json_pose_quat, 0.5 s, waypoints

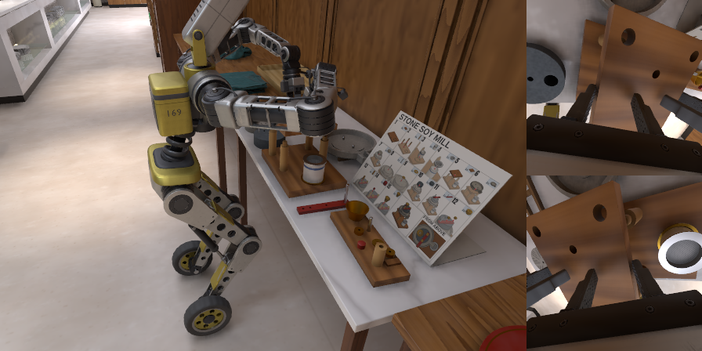R 385 -144 198, 0 34 -94, -2 -94 -34, 54. L 387 -17 196, -1 -35 -94, -1 -94 35, 55. Base. Camera -165 -1137 697, 30 79 -54, 94 -35 1
{"right": {"position": [0.385, -0.144, 0.198], "rotation": [0.175, -0.985, 0.012, 0.000], "gripper": 0.054}, "left": {"position": [0.387, -0.017, 0.196], "rotation": [0.178, 0.984, -0.005, -0.005], "gripper": 0.055}, "base": [0.000, 0.000, 0.000]}

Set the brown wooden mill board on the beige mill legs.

{"right": {"position": [0.384, -0.130, 0.200], "rotation": [0.204, -0.979, 0.008, -0.002], "gripper": 0.050}, "left": {"position": [0.386, -0.032, 0.200], "rotation": [0.210, 0.978, -0.007, -0.002], "gripper": 0.050}, "base": [-0.011, 0.000, -0.040]}
